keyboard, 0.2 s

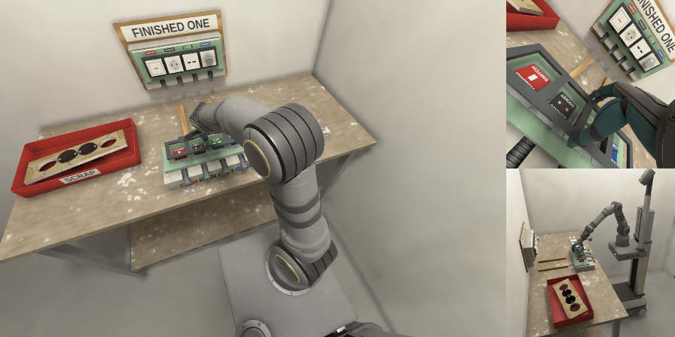R -171 534 500, 1 100 1, -34 -1 94, 76, tips 13 -4 104, 20 84 105, 5 84 106. Base. Camera 642, 0 82 57, 100 0 0

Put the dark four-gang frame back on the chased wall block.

> f12 x15 thumb -1 -1 0
